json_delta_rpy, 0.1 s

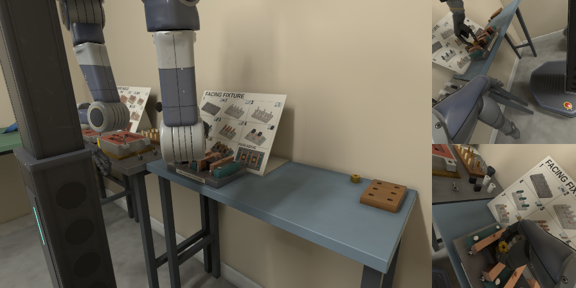R 351 74 903, -1 1 -100, 85 52 0, 20, tips 15 29 124, 23 63 125, 6 65 126, -10 43 56, -22 42 51. L 53 322 837, 0 0 -100, -70 71 0, 96, tips 15 12 123, 21 -106 124, 4 -106 125, -13 -107 122, -28 -104 102. Base. Camera -251 -640 1203, 68 67 -30, 69 -72 -4

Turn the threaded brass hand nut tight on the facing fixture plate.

{"right": {"rotation": {"roll": -0.2, "pitch": 0.0, "yaw": -9.8}, "grip": 0.04, "thumb": {"thumb_x": 0.0, "thumb_y": 0.9, "thumb_z": -0.5}}}
